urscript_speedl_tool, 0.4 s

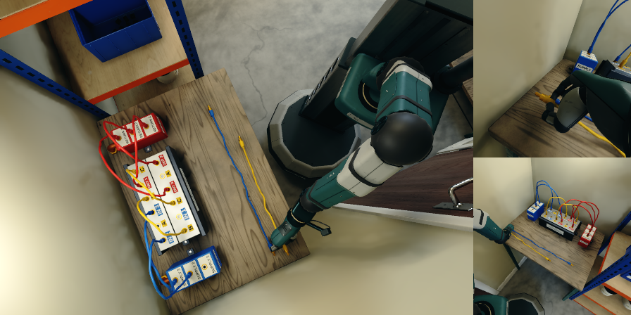R 148 1001 -181, 12 88 -46, -88 -13 -46, 0, tips 19 35 106, 18 56 108, 7 44 63. Base. Camera 1032, -1 99 12, 100 1 0

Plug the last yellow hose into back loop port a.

speedl(in_tool([-0.038, 0.089, -0.195, -0.13, -0.47, -0.41]), a=5)
rq_move(255)
set_thumb([-0.001, -0.005, 0.006])
set_index([-0.002, 0.005, 0.006])
set_middle([0.000, 0.003, -0.003])
set_base([0.000, 0.000, 0.000])
